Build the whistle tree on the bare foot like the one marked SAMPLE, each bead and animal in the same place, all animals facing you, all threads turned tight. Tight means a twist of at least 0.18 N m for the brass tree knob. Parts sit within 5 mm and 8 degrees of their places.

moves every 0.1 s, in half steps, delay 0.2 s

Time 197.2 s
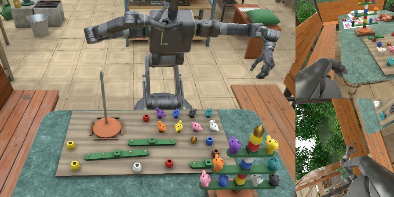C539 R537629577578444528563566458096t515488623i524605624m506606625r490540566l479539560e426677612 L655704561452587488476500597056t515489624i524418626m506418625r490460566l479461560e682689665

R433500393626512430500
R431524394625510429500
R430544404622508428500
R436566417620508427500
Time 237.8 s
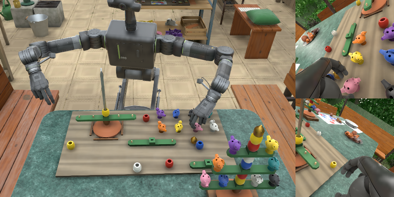C539 R391706498523597491538483409045t515517624i524576625m506577625r490540566l478539560e351692593 L570736492500600500574500568045t515482624i524422625m507421625r490460566l479461559e613690580

Lt501489498i500504499m500504499r500500498l500499498
Lt500499500i500502500m500501500r500500499l500499500
L498494501t500492499i499507499m500507499r500500498l500500499
L500474500t501485496i499511498m499510497r500500497l500500497
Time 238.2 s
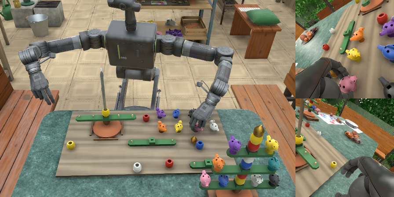C539 R391706498523597491538483409045t515517624i524576625m506577625r490540566l478539560e351692593 L570740492500600500574500568035t515476624i524427626m507426625r490460566l479461559e613691580

L496452500t502479494i499511497m499511496l501500497
L479438501500504500500r500500497
L456434502500510500500t502479494i499511498m500510497r500500497l501499498e490482476
L429442500500514500500l501499498
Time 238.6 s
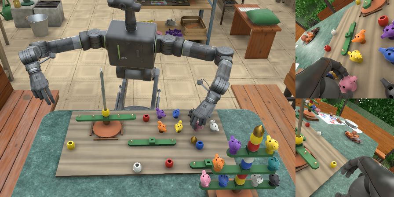C539 R391706498522597491538483409045t515517624i524576625m506577625r490540566l478539560e351692593 L569735492500600500574500568030t515475624i524430625m506430625r490460563l479461557e613690580

L410450500500518500500r500500497l500500498
L400460502502520499500r500499497l500500498
L398464503500522500500
L396468504500522500500r500499498l500499498e465486444
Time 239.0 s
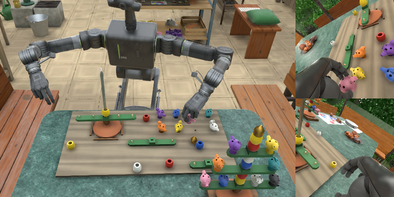C539 R391706498523597491538483409045t515517624i524576625m506577625r490540566l478539560e351692593 L556724491500600500580500560030t515475624i524430625m506430625r490460560l479460554e609687573

L398472507500522500500e462482446
L397478508500522500500r499499498e456484445
L395480509498524501500e450486444
L396484511498524501500r499499499l500499499e449492445
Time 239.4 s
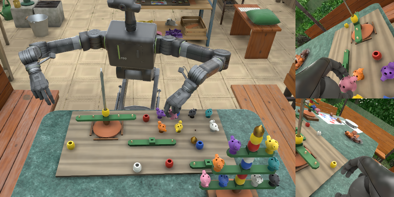C539 R391706498522597491538483409045t515517624i524576625m506577625r490540566l478539560e351693593 L538718492500600500587500549030t515475624i524430625m506430625r490459557l479459552e602685562

L397480508498526501500e441490443
R501496502 L395476507501528502500e434486444
L397474508501530502500
L403476507500530500500
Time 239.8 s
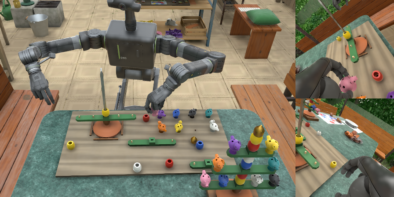C539 R391706498523597491538483409045t515517624i524576625m506577625r490540566l478539560e351692593 L513714493500600500595500531030t515475624i524430625m506430625r490458556l478458551e592682550

L412480506498530501500
L441504504498520501500
L470524505500512500500
L492522503
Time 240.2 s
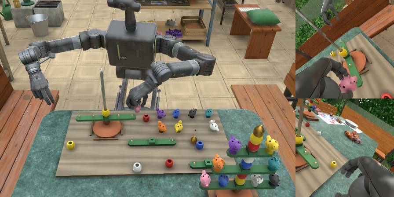C539 R390706498523597491538483409045t515517624i524576625m506577625r490540566l478539560e351692594 L495710494500600500599500512030t515475624i524430625m506430625r490458556l478458551e576679540

L499508503
hold
hold
hold
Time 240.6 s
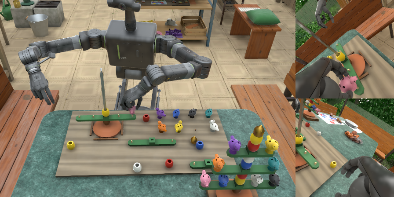C539 R391706498523597491538483409045t515517624i524576625m506577625r490540566l478539560e351692594 L488713494500600500600500504030t515475624i524430625m506430625r490458556l478458551e573681538

hold
hold
L506498501
hold
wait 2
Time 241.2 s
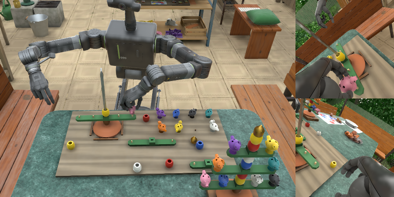C539 R390706498523597491538483409045t515517624i524576625m506577625r490540566l478539560e351692594 L488713494500600500600500505030t515475624i524430625m506430625r490458556l478458551e573681538

L505508504501498502500
L506518506504498502500
L508522505504498502500e506508501
L504518502t502484496i498508498m500507498r500499500
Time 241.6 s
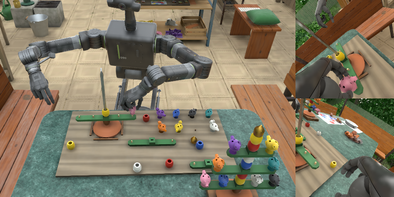C539 R390706498523597491538483409045t515517624i524576625m506577625r490540566l478539560e351692594 L489714494500600500600500505030t515475624i524430625m506430625r490458556l478458551e574682538

L502516499t500494499i499503500m500502500r500499500
L501514497t500501500i500499500m500499500r500501500
Lt500501500i501499500m500499500r500501500
L504502500t500502500i500498500m500498500
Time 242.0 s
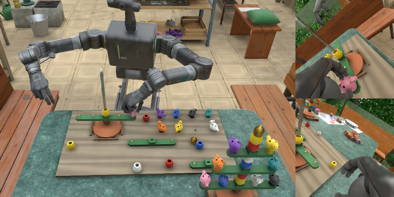C539 R390706498523597491538483409045t515517624i524576625m506577625r490540566l478539560e351692594 L489719495499600502600501506031t515475624i524429626m506429625r490457556l478458551e575684538

Lt500502500i500498500m500498500
Lt500506500i500494500m500494500r500500501l500501501
Lt500508500i500493500m500493500r500502503
Lm500495500r500501506l501502505
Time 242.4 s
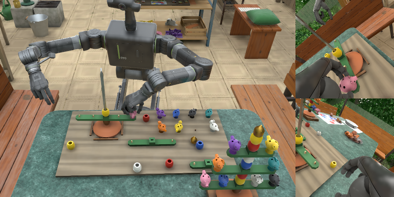C539 R390706498523597491538483409045t515517624i524576625m506577625r490540566l478539560e351692594 L490720494499600502600501506036t515478624i524427626m506426625r490458556l478458551e575684538

Lr500501504l501501503
L501498502r500500503l501501506
L498484501r500500502
L496460500r500500502l500501504
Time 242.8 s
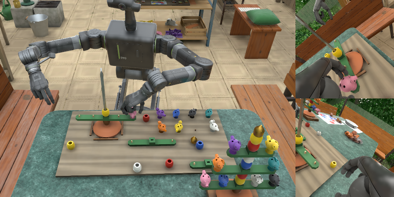C539 R390706498523597491538483409045t515517624i524576625m506577625r490540566l478539560e351692594 L490720494499600502600501506049t515485624i524420626m506421625r490460561l479460555e575684538

L502444503t500503501i500498500m500498500r500500502l500500502
L521446511499500503500r500500502
L551468517499500506500t500502500r500500502
L583498526498500508500r500500502e572510542
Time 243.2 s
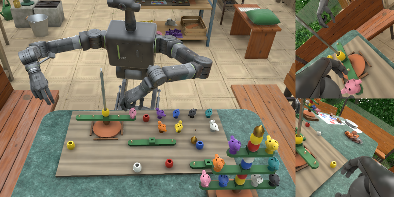C539 R390706498523597491538483409045t515517624i524576625m506577625r490540566l478539560e351692594 L489714494499600502600501506051t515486624i524420626m506420625r490460563l478461559e574682538

L601520533498500508500
L604528538498500508500
L601532541500502507500
L598534540500502507500
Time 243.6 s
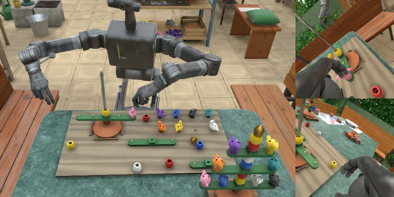C539 R391706498523597491538483409045t515517624i524576625m506577625r490540566l478539560e351692594 L506712500493600500600507506054t515488624i524419626m506419625r490460566l478461559e587683546

L598536540500502507500
L597536541500500507500
L597536541500500507500
L595534539500500507500
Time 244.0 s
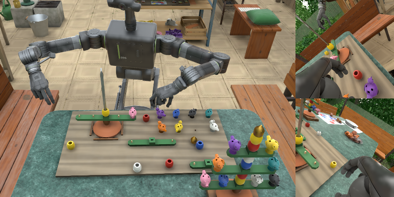C539 R391706498523597491538483409045t515517624i524576625m506577625r490540566l478539560e351692594 L523719507488599500599512505054t515488624i524419626m506419625r490460566l478461559e603690562

L585530534500502504500
L566524527499502503500
L544516517
L520506509501500502500
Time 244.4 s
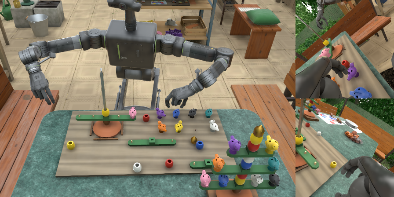C539 R391706498523597491538483409045t515517624i524576625m506577625r490540566l478539560e351692593 L544727515483599499598517504054t515488624i524419626m506419625r490460566l478461559e612692579

hold
hold
hold
hold
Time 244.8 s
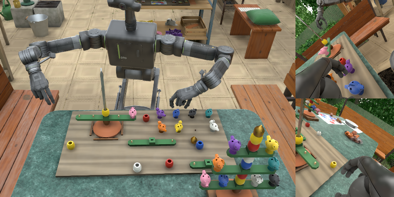C539 R391706498523597491538483409045t515517624i524576625m506577625r490540566l478539560e351692593 L548729517482598499598518504054t515488624i524419626m506419625r490460566l478461559e614691584

hold
L498498501
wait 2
L499498503
hold
L499500503t500497500i500503500m500502500
L498514501t500494500
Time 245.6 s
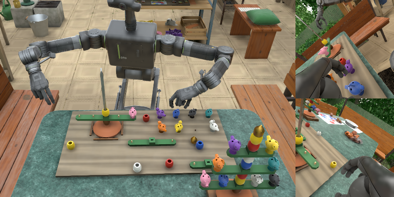C539 R391706498523597491538483409045t515517624i524576625m506577625r490540566l478539560e351692593 L548729517482598499598518504054t515488624i524419626m506419625r490460566l478461559e614691584

L497530502t500498500i500502500m500502500
L496536500t500494500i500503500m500503500
L494534501t500498500i500504500
L494532501t500493500i500509500m500508500
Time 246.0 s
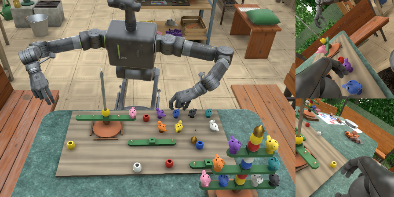C539 R391706498523597491538483409045t515517624i524576625m506577625r490540566l478539560e351692593 L547733517482598499598518504048t515484624i524421626m506421625r490460566l478461560e614692584

L495528503t500491500i500506500m500511500
L497514502t500496500i500507500m500505500
Lt500497500i500502500m500499500
Lt500497499i499504499m500502499
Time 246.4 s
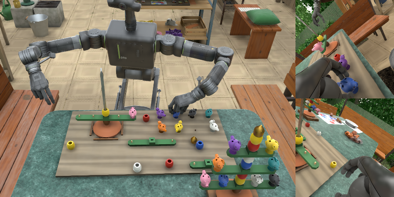C539 R391706498523597491538483409045t515517624i524576625m506577625r490540566l478539560e351692593 L546739517482598499598518504033t515477624i524428626m506428625r490460566l478461560e614693583

L504500502t501493499i499504499m500505499r500500498l500500499
L501478502t501492499i499506499m500507499r500500497l500500498
L498454501t501491498l501500497e501486497
L477438498499494498500t501489497i499507498m500507498r500500497
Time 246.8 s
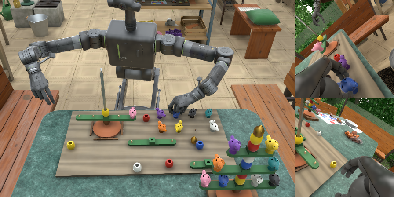C539 R391706498523597491538483409045t515517624i524576625m506577625r490540566l478539560e351692593 L546739517482598499598518504033t515476624i524430626m506428625r490460565l478461559e614693583

L451436493499488498500t501488497i499507498m500506498r500500497l501499498
L422444488500482500500t501487497m500507498l500500498
L407452483500480500500t501486497i500508499r500500497l500500498
L401452485500482500500t501485497m500508498l500500498
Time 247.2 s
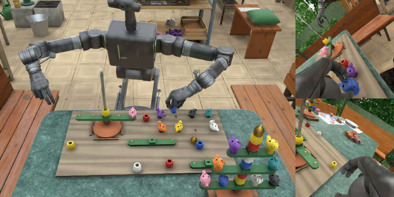C539 R391706498522597491538483409045t515517624i524576625m506577625r490540566l478539560e351693593 L542729516483599498598517508029t515475624i523432625m506430625r490460562l479460556e613691581

L403446485498484501500t501484496i499508498r500499497l500499498
L407442487498484501500
L407440487500486500500t501486497r500499498l500499498e457476435
L406442486501488502500t501487497i499507498m499507497r500499498l500499498e449466433
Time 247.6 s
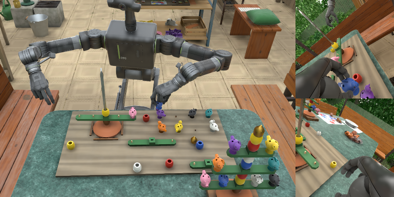C539 R391706498523597491538483409045t515517624i524576625m506577625r490540566l478539560e351693593 L520717512484599496596517522028t515475624i524432626m507430626r490459558l478460553e608690570

L406446481501486502500
L402454476498484501500t501487497i499506499r500499499
L402466472498482501500t501486497r499498499
L404484464498478501500t501484496i499508498m500508497
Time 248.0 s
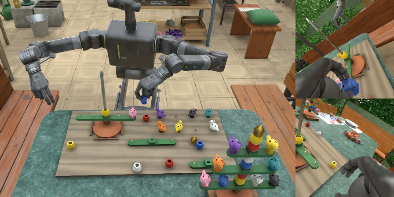C539 R391706498523597491538483409045t515517624i524576625m506577625r490540566l478539560e351692593 L500706508484599495593517532028t515475624i524432625m506431625r490458556l478458551e597683556

L409504456500476500500t501482495i499509498m500509497e421478446
L417520455500476500500m500510497e430484456
L431532458498478501500e437494464
L457542473498486501500e463508478
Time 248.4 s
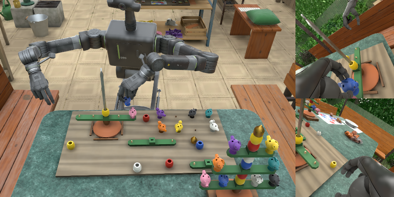C539 R390706498523597491538483409045t515517624i524576625m506577625r490540566l478539560e351692593 L482704500485599493588517543028t515474624i524432626m506430625r490457556l478458551e582678543

L480544487498492501500
L498528497t501487497i499507498m500508497
Lt501490498i500506499m500507498
hold
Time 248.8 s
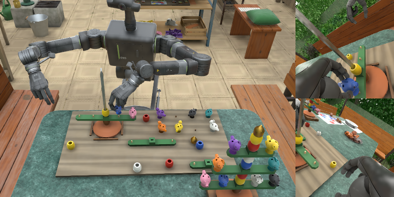C539 R390706498523597491538483409045t515517624i524576625m506577625r490540566l478539560e351692594 L471713494486599491583517553028t515474624i524432626m506430626r490457556l478458551e572678538

Li500505499m500506498
hold
Lt501490498
Lt501491498i499504499m500505498
L504498502
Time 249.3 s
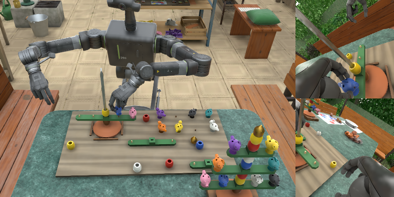C539 R390706498523597491538483409045t515517624i524576625m506577625r490540566l478539560e351692594 L472713494485598490583517553029t515475624i524432626m506431626r490457556l478458551e572679538

hold
hold
L503498501
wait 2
L504500502500500507500
L507504503497502514500
L509506504496502517500
L509506504495502515500
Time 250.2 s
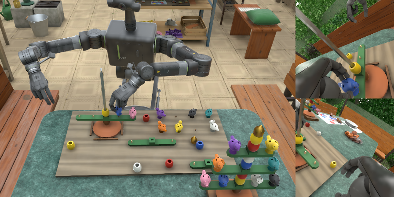C539 R390706498523597491538483409045t515517624i524576625m506577625r490540566l478539560e351692594 L472713494484598490583519553029t515475624i524432626m506430626r490457556l478458551e573679538

L507510503497502511500
L504514502t501493498i499504499m500504498
L501516502t500498500i500501500m500501500
L501514502t500501500i500499500m500499500
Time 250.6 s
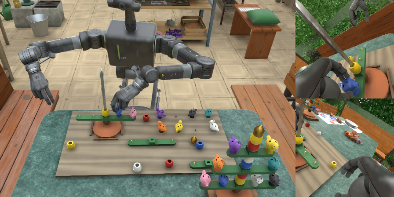C539 R391706498523597491538483409045t515517624i524576625m506577625r490540566l478539560e351692594 L473715494475596488581528551029t515475624i524432626m506430626r490457556l478458551e578684540

L503508501t500501500i500499500m500499500
L503502501t500502500i500498500m500498500
Lt500502500i500497500m500497500
Lt500505500i500493500m500494500r500501501l500501501
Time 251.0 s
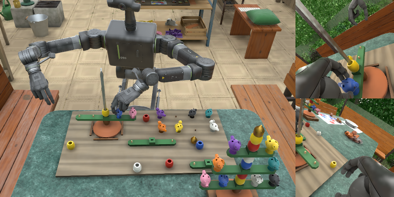C539 R390706498523597491538483409045t515517624i524576625m506577625r490540566l478539560e351692594 L473718494473596488581529551031t515476624i524431626m506430625r490457556l478458551e578686540

Lt500508500i500490500m500492500r500501502l500500503
Li500493500r500502506l501502505
Li500497499r500501504l501501503
Lr500501507l501502504
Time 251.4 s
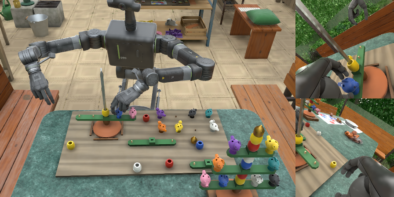C539 R390706498523597491538483409045t515517624i524576625m506577625r490540566l478539560e351692594 L473719494474596488581529551042t515481624i524424626m506424626r490458557l478459552e578686540

L505484504
L511460507r500501504l501501503
L527444509497498499500r500500502
L541444509498496497500l500500502
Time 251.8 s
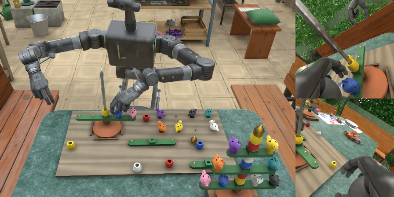C539 R390706498523597491538483409045t515517624i524576625m506577625r490540566l478539560e351692594 L473718494474596488581529551050t515485624i524421625m506420626r490459564l478461557e578686540

L565462509499494494500t500502500i500498500m500498500e540478529
L589486506498492489500e554486541
L606504504496492486500e562496551
L612512505495490484500
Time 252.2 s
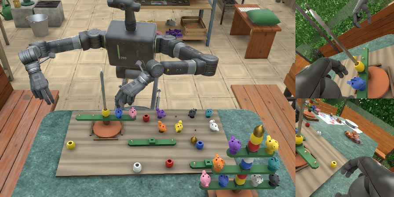C539 R390706498523597491538483409045t515517624i524576625m506577625r490540566l478539560e351692594 L481708495476596487580527553050t515486624i524421625m506420626r490459566l478461560e584681544

L609512505495490484500
L606514504497490483500
L606516504497488483500
L607520501496488482500
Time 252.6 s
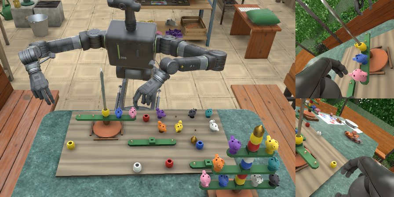C539 R391706498523597491538483409045t515517624i524576625m506577625r490540566l478539560e351692594 L501710496486597482579522557053t515487624i524419625m506418626r490459566l478461560e597681556

L607522501494488483500
L607524501494490483500
L605526502497490483500
L607526501497490483500
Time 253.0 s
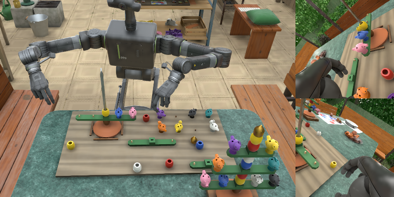C539 R391706498523597491538483409045t515517624i524576625m506577625r490540566l478539560e351692594 L523714496499598479576514563053t515487624i524419625m506418626r490459566l478461560e606684568

L606524500496490486500
L604524501496490486500
L604524501496490486500
L604526501496492486500
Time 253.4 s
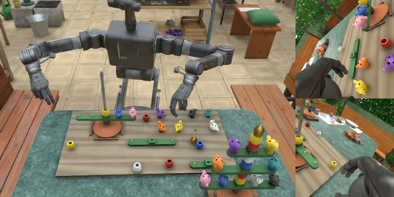C539 R391706498523597491538483409045t515517624i524576625m506577625r490540566l478539560e351692593 L549720496513596476572508568053t515487624i524419625m506418626r490459566l478461560e613687580

L604524501496492486500
L603524502497492488500
L591520502496492490500
L575516503497494492500
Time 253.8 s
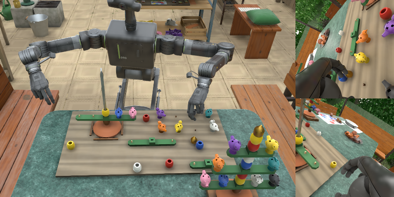C539 R391706498523597491538483409045t515517624i524576625m506577625r490540566l478539560e351692593 L571726496524594474569503573053t515487624i524419625m506418626r490459566l478461560e616689591

L548508501499496494500
L520502502
hold
hold
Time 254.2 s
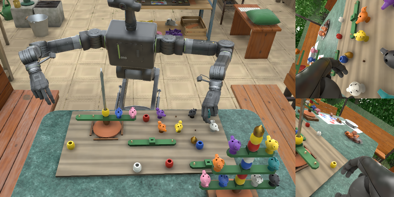C539 R391706498522597491538483409045t515517624i524576625m506577625r490540566l478539560e351692593 L587729496530592474565500576053t515487624i524419625m506418626r490459566l478461560e617689598

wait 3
L498498501
L496498500
hold
hold
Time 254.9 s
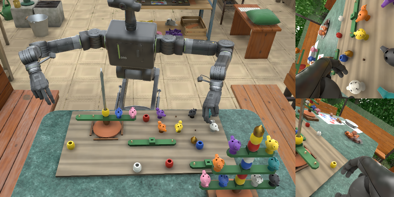C539 R391706498523597491538483409045t515517624i524576625m506577625r490540566l478539560e351692593 L588729496531592474565500576053t515487624i524419625m506418626r490459566l478461560e618689598

hold
L503512498t500497500i500501501m500501500
L508528495t501492499i499504500m500504499r500500499l501500499
L512536493t500497500i500501500m500502500r500501500l501500500
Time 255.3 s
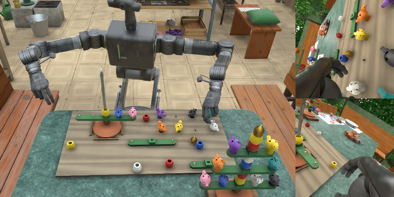C539 R391706498523597491538483409045t515517624i524576625m506577625r490540566l478539560e351692593 L587730496531592474565500576053t515487624i524419625m506418626r490459566l478461560e617689598

L512534493t501493499i499504499m500504499r500500499l501500499
L510528494t500498500i500504500m500504500r500500501l500500501
L508524495t500492500i500510500m500509500
L503514498t500501500i500502500m500502500
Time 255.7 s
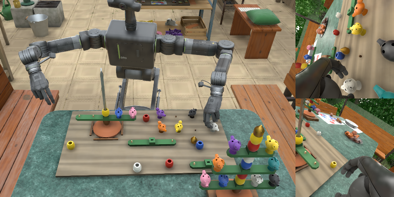C539 R391706498522597491538483409045t515517624i524576625m506577625r490540566l478539560e351692593 L590736494531592474565500576046t515482624i524422625m506421625r490460566l479461559e617689597

Lt500491499i500503499m500503499r500500498l500499498
Lt501483496i499506499m500507498r500500497l501500497
L501492502t502477494i499510498m499510497r500500497l501500497
L501472502t501481495i499511498m499510497r500500497l501499497
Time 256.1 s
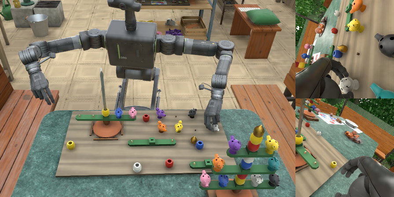C539 R391706498523597491538483409045t515517624i524576625m506577625r490540566l478539560e351692593 L591740493531592474565500576036t515478624i523427625m506427625r490460566l478461560e617690596

L497448502t501481495i499512498m499511497r500500497l501499497
L481426503499502498500m500511497
L461416506499506498500r500500497l500500498
L442412508500512500500l500500498
